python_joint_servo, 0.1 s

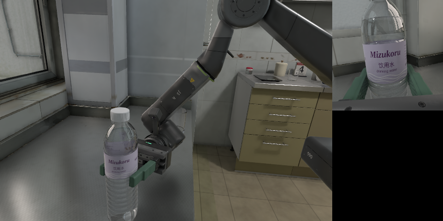R joints 2 72 67 107 83 38, 683 209 112, 34 94 9, 94 -34 0, 58. Torso joints 481. Camera 572 535 362, 8 -94 -33, -99 -10 4
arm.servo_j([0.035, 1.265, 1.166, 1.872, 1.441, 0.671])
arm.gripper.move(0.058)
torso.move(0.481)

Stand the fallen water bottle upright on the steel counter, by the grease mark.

arm.servo_j([0.035, 1.263, 1.168, 1.870, 1.439, 0.673])
arm.gripper.move(0.096)
